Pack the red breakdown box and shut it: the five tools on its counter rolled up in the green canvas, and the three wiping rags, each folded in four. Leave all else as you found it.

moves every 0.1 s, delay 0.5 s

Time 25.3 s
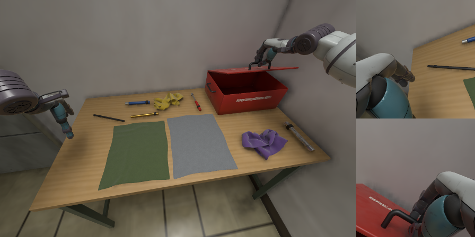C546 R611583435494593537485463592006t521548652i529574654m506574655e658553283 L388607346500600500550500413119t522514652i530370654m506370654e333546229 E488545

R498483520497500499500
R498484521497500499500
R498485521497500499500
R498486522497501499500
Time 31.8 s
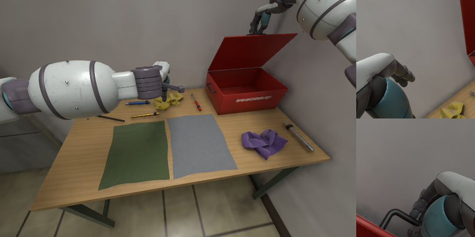C546 R606558465498598517485483597014t521544652i530577654m506579655e623541322 L487589390503585552495552415119t522514652i530370654m506370654e376551297 E488545

L544500517504505499500e534506517
L545500517504505499500e535505516
L544500517503505499500e535505514
L544500517503505499500e536505513
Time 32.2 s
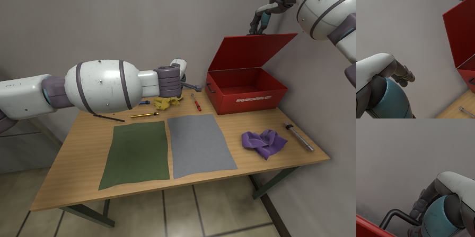C546 R606558465498598517485483597014t521544652i530577654m506579655e623541322 L505589397506583556490556418119t522514652i530370654m506370654e389553306 E488545

Rt500502499 L543501518503505499500e537506512
L543501518504504499500e538506511
L543500519503504499500e538505510
L543500520503505499500e539504509
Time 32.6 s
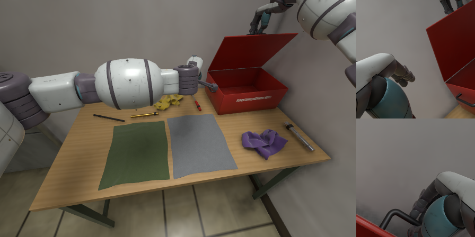C546 R606558465498598517485483597014t521544652i530577654m506579655e623541322 L524589404511580559485560421119t522514652i530370654m506370654e404555313 E488545

L541500523503505499500e539504507
L538499526503504499500e540503506
L530499530503503499500e536503504
L520498533502502499500e530501503
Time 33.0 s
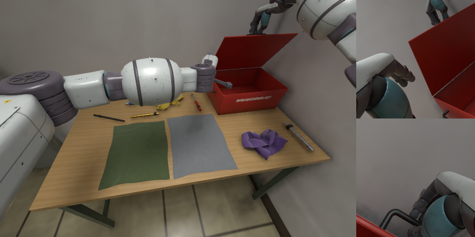C546 R606558465498598517485483597014t521544652i530577654m506579655e623541322 L542589411515578561480563425119t522514652i530370654m506370654e419557318 E488545

L508494530502501499500e520497502
L499491524
L495487519
L495487517
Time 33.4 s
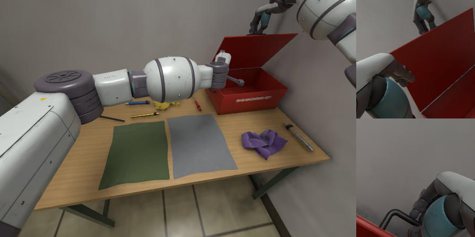C546 R606558465498598517485483597014t521543652i530577654m506579655e623541322 L559589420520576562477565428119t522514652i530370654m506370654e435558321 E488545

L497489514
L498493511
Rt500498501 L498495507
Rt500495501 L498498504m499496499
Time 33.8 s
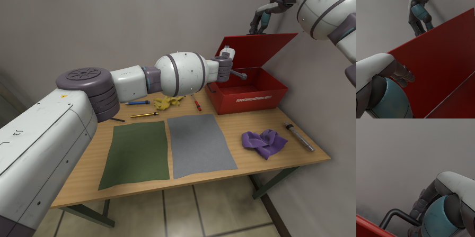C546 R606558465497598517485483597014t521544652i530577654m506579655e623541322 L564587431521575563475567430119t522514652i530370654m506370654e445556322 E488545

Rt500493502 Lm499493499
Rt500493502
Rt500492502 Lm499491498
R500500499t500489502i500502500m500502500 Lm499490498
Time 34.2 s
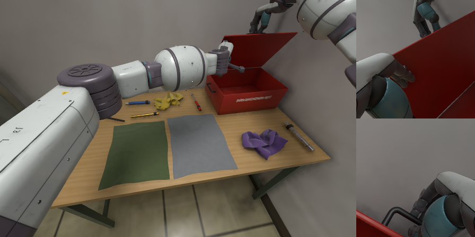C546 R606558465497598517485483597012t521546651i530578655m506579655e623541322 L563582436522574563476567430119t522514652i530370654m506373655e447554322 E488545

R500498499t500485502i500504500m500503500 Lm498489498
R500495499501500500500t501484502 Lm498488497
R501492498t501484501 Lm498487497
R502490497502501501500t501486501 Lm498487497
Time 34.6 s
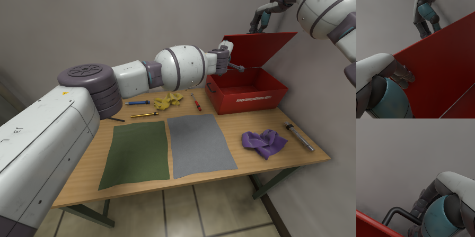C546 R606557465497599517485483597014t521544652i530578655m506579655e622541323 L563582437522574564476568430119t522514652i530370654m506375656e447554322 E488545

R501490497t500487501 Lm498486497
R502489497503500500500t500488501i500501500m499501500 Lm498486496
R501487498504500500500 Lm498487496
R502482495506500501500t500490500i500502500m500503499 Lm498487496
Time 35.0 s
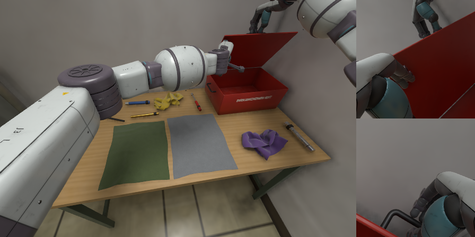C546 R606556466497598518484482597023t521538653i530581655m506581655e622540323 L563582437522574564476568431119t522514652i530370654m506374655e447554322 E488545

R502477491508500502500t499492500i500502500
R505477482510500502500t499492500i500503500m500503500
R508484473510501502500t499495500e539509467 Lm499493498
R513493464509502501500t500503500i500503500m500503500e546510457 Lm500498500
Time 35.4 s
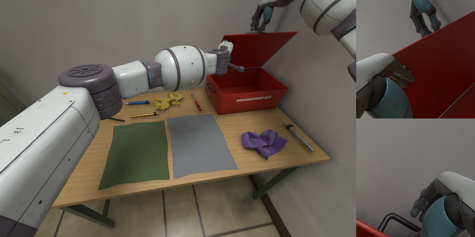C546 R606551465497598521485479597032t522530653i530582655m506582655e623539322 L563582437522574564476567430119t522514652i530370654m506371655e447554322 E488545

R518498458507503501500t500507500m500502500 Lm500500501
R523503454505505501500i500502500m500502500 Lm500501501
R526503454503506502500 Lm500503501
R527505455502506501500 Lm500504501
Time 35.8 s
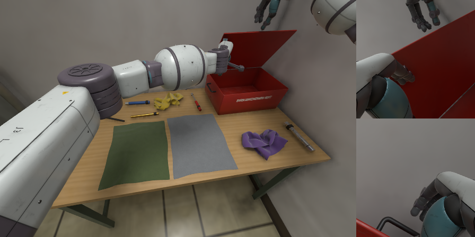C546 R607542461495595532486468594043t521521653i530585655m506585654e630540317 L563582437522574564476567430119t522514652i530370654m505362652e447554322 E488545

R527506456501506501500 Lm501505501
R524506460500506501500 Lm501504500
R520505467499505500500 Lm500503500
R513503479499503500500 Lm500502500
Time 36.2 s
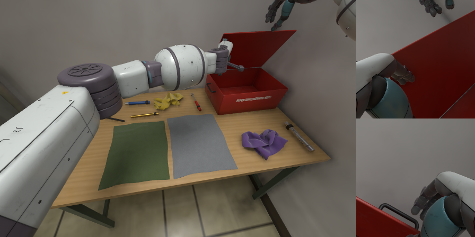C546 R614541445497591541492459591040t521527653i530588655m506588654e647544299 L563582437522574564476567430119t522514652i530370654m505363653e447554322 E488545

R506502491
hold
hold
hold
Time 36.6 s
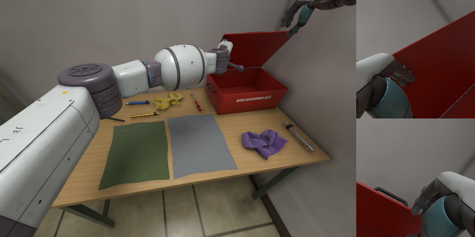C546 R624543429500590543500457590040t521528653i530588655m506588654e659545281 L563582437522574564476567430119t522514652i530370654m506369654e447554323 E488545

hold
hold
L499497506500501500500m500499500
L498494512501501499500m500498500e504495500
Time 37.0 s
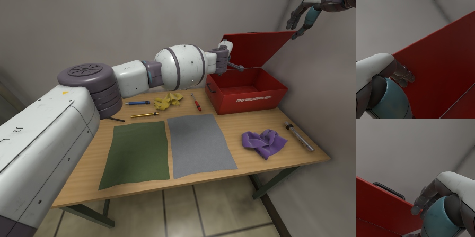C546 R627544425501590543502457590040t521528653i530588655m506588654e662545275 L563582437522574564476567430119t522514652i530370654m506371654e447554322 E488545

L496490520502501499500m499497500
L495488525503501499500
L495488528503501499500m499496499
L495490528503500499500
L495491528503500499500e519498500
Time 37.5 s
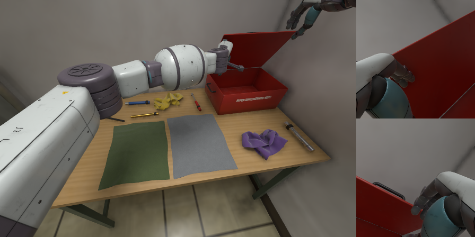C546 R627544425501590543501457590040t521528653i530588655m506588654e662545275 L563582438522574564475567430119t522514652i530370654m506372655e447554323 E488545

L495493527503500499500m499496499e521499500
L496494524503500499500e520500499
L497497520m499496500e519503498
L498498516502500499500e518503499
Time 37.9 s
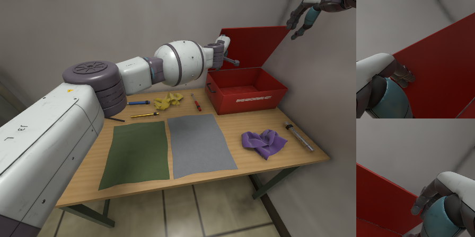C546 R627544425501591543501457591040t521528653i530588655m506588654e662545275 L561578447524572565475570433119t522514652i530370654m506371655e451553323 E488545

L498499514502500499500e517503498
L498499512502499499500e515503498
L498500510m500499499e514503498
L499500508e512502498
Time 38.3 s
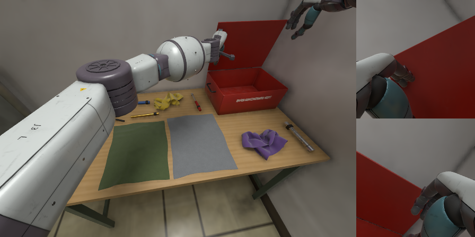C546 R627544425501590543501457590040t521528653i530588655m506588654e662545275 L560575458525569568476572435119t522514652i530370654m506370654e459552322 E488545

L499499507501500500500e510500498
R500501500 Lm499497500
hold
hold
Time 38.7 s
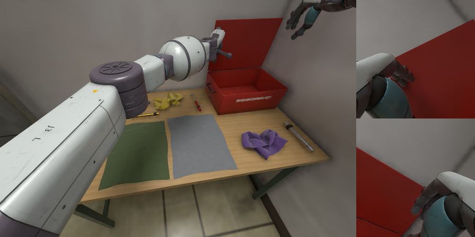C546 R627544425501590543501457590040t521528653i530588655m506588654e662545275 L559574464526568569477574437119t522514652i530370654m505368655e466553322 E488545

Lm499494500
Lm498493500
L498502502m498492500
L498502500
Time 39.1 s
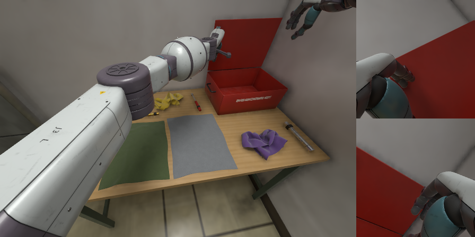C546 R627544425501590543501457590040t521528653i530588655m506588654e662545275 L559574466526566570477575438119t522514652i530370654m506372654e469553321 E488545

L497502498m498491499
L496502495
L496501492m498493499
L496501491
L498500491m500501500
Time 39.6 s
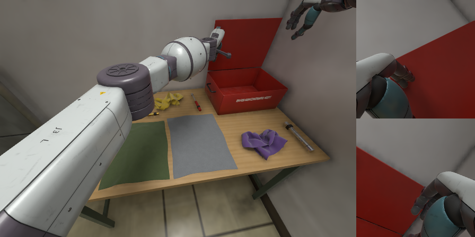C546 R627544425501590543501457590040t521528653i530588655m506588654e662545275 L559574466526566571477575438119t522514652i530370654m506373655e469553321 E488545

L498500493m501505500
L499500495
Lm501504500
L500501500
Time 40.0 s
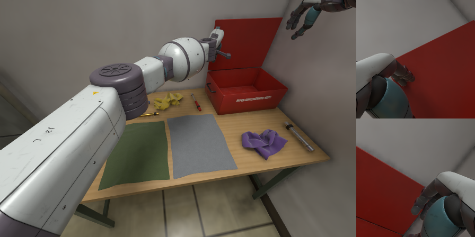C546 R627544425501591543501457590040t521528653i530588655m506588654e662545275 L558574464525566570477575438119t522514652i530370654m505365654e464554322 E488545

hold
hold
hold
hold
